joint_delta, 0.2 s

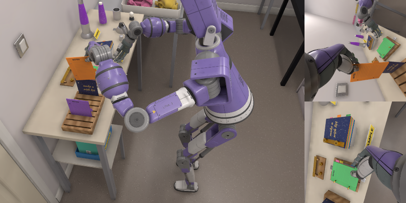R joints 51 52 -33 100 58 -68 139, 562 -235 940, 52 73 -45, 8 -57 -82, 16, tips 15 31 124, 21 63 125, 4 63 125, -13 63 122. L joints 92 38 -49 100 77 -62 -47, 590 62 1183, 66 -9 -74, -1 99 -13, 0, tips 14 -42 124, 24 -55 125, 5 -55 125, -10 -43 56. Torso joints 476. Base. Camera 162 956 2012, 9 -64 -77, -99 -15 2

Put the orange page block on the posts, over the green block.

R475538515596448495555506t500496501i500502500m500502500r500502500 L547425474455451453631500t506467482i496517492m500517490r500500500 B500500500
